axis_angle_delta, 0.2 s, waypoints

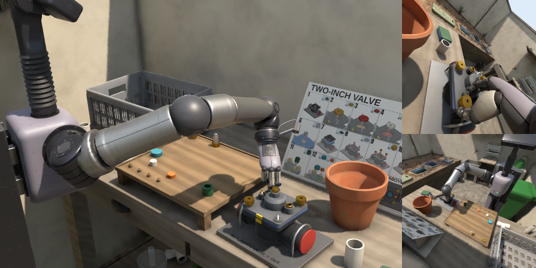R 517 -318 118, 0 0 -100, -56 -83 0, 22, tips 10 22 104, 20 56 105, 5 57 105, -8 33 51. Base. Camera -179 -1133 768, 46 78 -42, 85 -53 -4

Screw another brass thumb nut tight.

position: -0.1 0.0 0.0; rotation: 0.00 0.00 1.00 29.5; gripper: 2.6; thumb: 0.1 -0.2 0.0; index: 0.0 0.2 0.0; middle: 0.0 0.3 0.0; ring: 0.0 0.0 0.0
